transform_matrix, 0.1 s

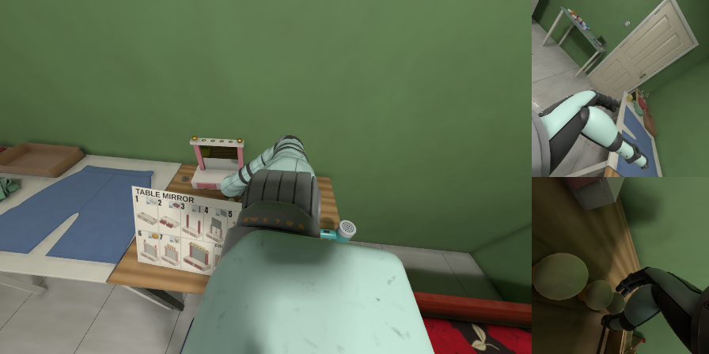R 99 -573 44, -52 25 -82, -42 -91 0, 44, tips 13 11 104, 18 67 105, 4 68 105. L 407 108 363, 48 -88 1, -84 -46 29, 81, tips 13 10 103, 18 -89 104, 3 -89 105. Base. Head -80 45. Camera 29 -82 721, 9 -70 -71, -98 -17 5
right matrix: 0.742 -0.424 -0.519 0.099 -0.346 -0.905 0.245 -0.573 -0.574 -0.002 -0.819 0.044; gripper: 0.044; thumb: 0.013 0.011 0.104; index: 0.018 0.067 0.105; middle: 0.004 0.068 0.105
left matrix: 0.251 -0.839 0.483 0.407 0.151 -0.458 -0.876 0.108 0.956 0.293 0.012 0.363; gripper: 0.081; thumb: 0.013 0.010 0.103; index: 0.018 -0.089 0.104; middle: 0.003 -0.089 0.105
base: 0.000 0.000 0.000
head: -1.396 0.777

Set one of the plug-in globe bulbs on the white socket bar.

right matrix: 0.742 -0.424 -0.519 0.099 -0.346 -0.906 0.245 -0.574 -0.574 -0.002 -0.819 0.044; gripper: 0.037; thumb: 0.013 0.016 0.104; index: 0.018 0.063 0.105; middle: 0.004 0.064 0.105
left matrix: 0.250 -0.839 0.483 0.407 0.151 -0.458 -0.876 0.108 0.956 0.292 0.012 0.363
head: -1.395 0.777
